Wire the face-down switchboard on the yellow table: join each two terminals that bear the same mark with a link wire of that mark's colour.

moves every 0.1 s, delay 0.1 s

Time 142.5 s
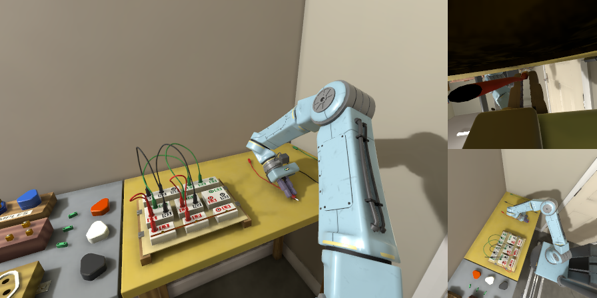C524 R549600383538562431588500548010e562525357

R490473499515495508500e507473470
R487475498515495509500e505474470
R483477498515494509500e502476470
R479481497515494509500e501479472
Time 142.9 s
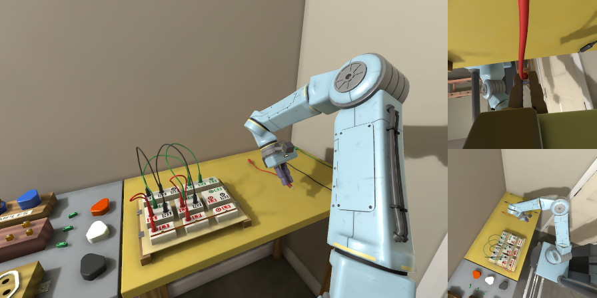C524 R544589382533580451583500556010e565514344

R476485497515494510500
R475490497514494510500
R473493497513495510500
R472497497514495511500
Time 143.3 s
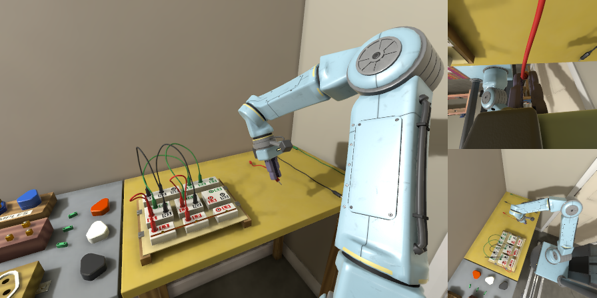C524 R532584380523593472577500563010e565507333

R472500496514494511500e505492482
R471500496514494512500
R472500497513495512500
R471501497513495512500
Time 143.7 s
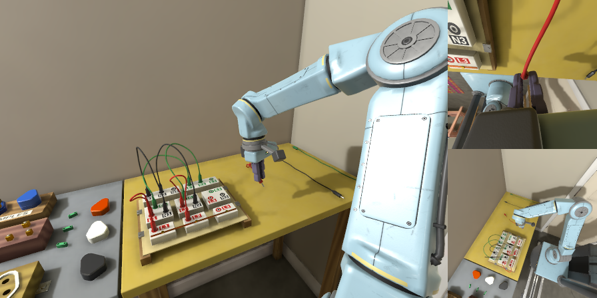C524 R520584378507599493572500570010e567503326

R471501497513494512500
R472501497512494512500
R471500497512494513500e510501493
R471500497512494513500
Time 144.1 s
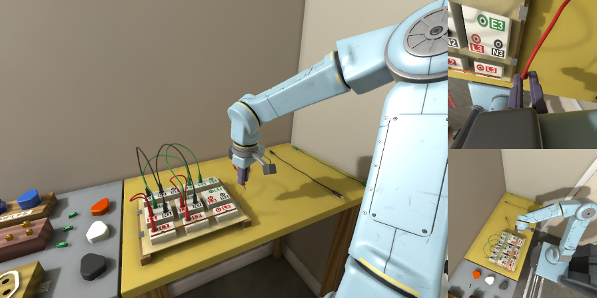C524 R507584376488599511565500576010e569502321

R472501497511494514500
R471501497511494514500
R472501497511494514500
R471500497511494514500
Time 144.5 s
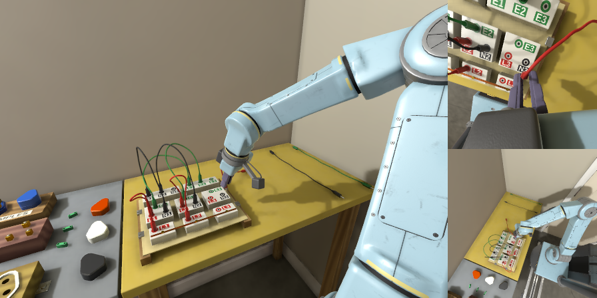C524 R494585374466591524558500582010e572503320

R472500497510495514500
R483500498506497509500
R495500499
hold
